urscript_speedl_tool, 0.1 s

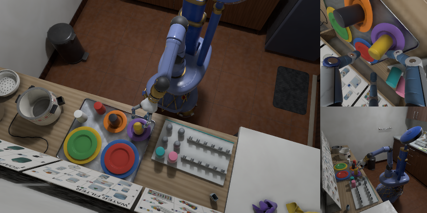R -96 1146 343, -44 75 -49, 89 34 -30, 70, tips 0 -43 146, 38 21 146, -37 21 146. Base. Camera 1282, 1 94 34, 100 -1 0

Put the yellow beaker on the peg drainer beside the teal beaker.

speedl(in_tool([0.039, 0.014, 0.127, 0.01, -0.06, -0.02]), a=5)
rq_move(128)
set_thumb([0.000, 0.000, 0.000])
set_index([0.000, 0.000, 0.000])
set_middle([0.000, 0.000, 0.000])
set_base([0.000, 0.000, 0.00])
